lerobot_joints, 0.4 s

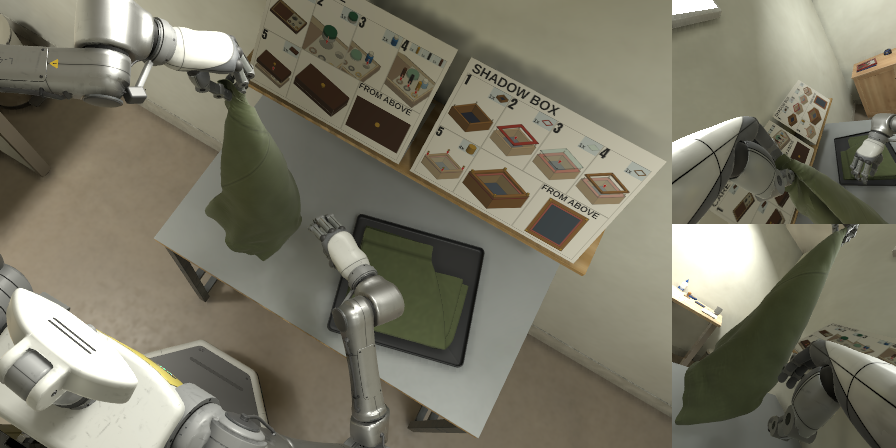R joints 12 42 -10 131 76 -53 -19, 547 -158 1062, 28 50 -82, 40 71 58, 49, tips 13 19 134, 25 83 136, 6 83 135, -11 84 131. L joints 150 65 -110 109 129 -43 22, 556 46 1493, 12 -13 -98, -69 70 -17, 0, tips 18 -47 132, 18 -60 135, 7 -59 135, -11 -54 131. Torso joints 811. Base. Camera 158 -307 2322, 33 10 -94, 50 -86 8
{"right_j1.pos": 12.1, "right_j2.pos": 41.9, "right_j3.pos": -9.6, "right_j4.pos": 130.8, "right_j5.pos": 75.6, "right_j6.pos": -53.2, "right_j7.pos": -18.8, "right_grip.pos": 47, "right_thumb_x.pos": 13.3, "right_thumb_y.pos": 18.7, "right_thumb_z.pos": 134.2, "right_index_x.pos": 25.1, "right_index_y.pos": 83.4, "right_index_z.pos": 135.5, "right_middle_x.pos": 6.5, "right_middle_y.pos": 83.4, "right_middle_z.pos": 135.4, "right_ring_x.pos": -11.4, "right_ring_y.pos": 84.0, "right_ring_z.pos": 131.4, "left_j1.pos": 150.4, "left_j2.pos": 64.8, "left_j3.pos": -109.7, "left_j4.pos": 108.8, "left_j5.pos": 128.6, "left_j6.pos": -43.0, "left_j7.pos": 22.0, "left_grip.pos": 0, "left_thumb_x.pos": 18.1, "left_thumb_y.pos": -46.7, "left_thumb_z.pos": 131.7, "left_index_x.pos": 18.4, "left_index_y.pos": -60.4, "left_index_z.pos": 135.5, "left_middle_x.pos": 6.5, "left_middle_y.pos": -59.1, "left_middle_z.pos": 134.6, "left_ring_x.pos": -10.8, "left_ring_y.pos": -54.3, "left_ring_z.pos": 131.3, "t1.pos": 811.3, "forward.pos": 0.0, "left.pos": 0.0, "turn_left.pos": 0.0}

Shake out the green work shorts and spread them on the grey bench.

{"right_j1.pos": 8.0, "right_j2.pos": 43.8, "right_j3.pos": -1.9, "right_j4.pos": 131.1, "right_j5.pos": 89.2, "right_j6.pos": -50.4, "right_j7.pos": -27.8, "right_grip.pos": 52, "right_thumb_x.pos": 12.6, "right_thumb_y.pos": 14.5, "right_thumb_z.pos": 134.3, "right_index_x.pos": 24.7, "right_index_y.pos": 87.1, "right_index_z.pos": 135.5, "right_middle_x.pos": 6.5, "right_middle_y.pos": 85.9, "right_middle_z.pos": 134.9, "right_ring_x.pos": -11.4, "right_ring_y.pos": 86.7, "right_ring_z.pos": 131.3, "left_j1.pos": 150.4, "left_j2.pos": 64.8, "left_j3.pos": -109.5, "left_j4.pos": 108.4, "left_j5.pos": 128.9, "left_j6.pos": -43.4, "left_j7.pos": 21.8, "left_grip.pos": 0, "left_thumb_x.pos": 20.2, "left_thumb_y.pos": -70.8, "left_thumb_z.pos": 120.4, "left_index_x.pos": 21.1, "left_index_y.pos": -41.1, "left_index_z.pos": 127.5, "left_middle_x.pos": 6.0, "left_middle_y.pos": -51.5, "left_middle_z.pos": 131.0, "left_ring_x.pos": -10.9, "left_ring_y.pos": -55.1, "left_ring_z.pos": 131.3, "t1.pos": 809.6, "forward.pos": 0.0, "left.pos": 0.0, "turn_left.pos": 0.0}
